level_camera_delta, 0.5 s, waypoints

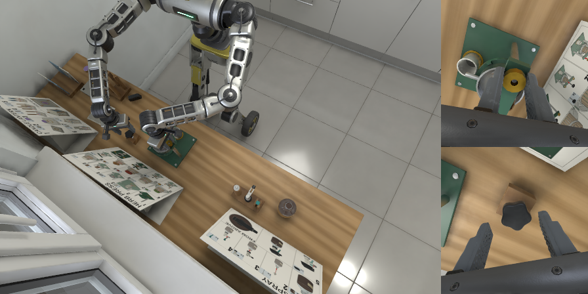R -593 1032 493, 1 100 0, -99 1 -10, 60. L -345 948 386, 1 100 0, -42 0 -91, 27. Base. Camera 1128, -12 93 35, 99 13 0

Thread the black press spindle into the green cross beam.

R500500500 L500500500500626500492 B500500500
